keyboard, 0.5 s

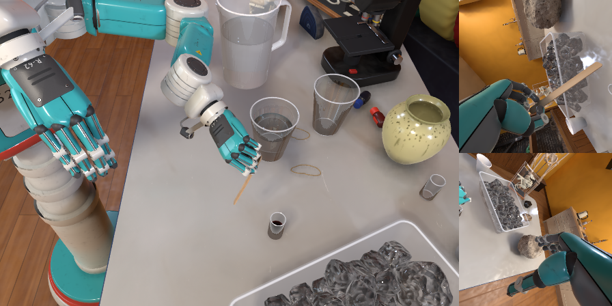R -139 273 238, 0 100 0, 71 0 -70, 63, tips 10 -8 81, 14 69 82, 3 70 83, -8 70 80, -19 69 68. L 46 433 335, 77 63 -9, -4 19 98, 1, tips 11 -23 72, 12 -39 72, 4 -29 44, -7 -27 39, -14 -27 35. Camera 638, 1 77 64, 100 -1 0

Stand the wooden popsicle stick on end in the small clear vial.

L> d42 f15 s10 i6 e15 l10 x1
